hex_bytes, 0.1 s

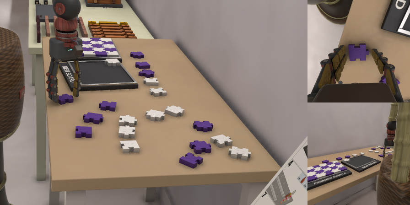R -229 629 1514, 0 100 0, 79 0 61, 67. Base. Camera 659, 3 39 92, 100 -9 0

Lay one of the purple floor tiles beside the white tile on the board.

800800800800800800A3E800800800
